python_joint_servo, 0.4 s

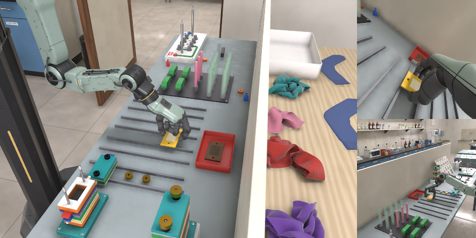R joints 43 -2 108 7 -69 -12, 467 -296 40, 1 -1 -100, 86 -51 2, 50, tips 20 20 149, 31 90 150, 8 90 150, -13 49 72. Torso joints 681. Base. Camera 263 -1124 731, 21 78 -59, 96 -27 -1
arm.servo_j([0.744, -0.027, 1.884, 0.131, -1.207, -0.210])
arm.gripper.move(0.050)
arm.move_thumb(0.020, 0.020, 0.149)
arm.move_index(0.031, 0.090, 0.150)
arm.move_middle(0.008, 0.090, 0.150)
arm.move_ring(-0.013, 0.049, 0.072)
torso.move(0.681)
base.move(0.000, 0.000, 0.000)

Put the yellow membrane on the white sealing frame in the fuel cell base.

arm.servo_j([0.744, -0.024, 1.893, 0.130, -1.221, -0.208])
arm.gripper.move(0.035)
arm.move_thumb(0.022, 0.047, 0.144)
arm.move_index(0.029, 0.076, 0.148)
arm.move_middle(0.007, 0.076, 0.146)
arm.move_ring(-0.013, 0.050, 0.068)
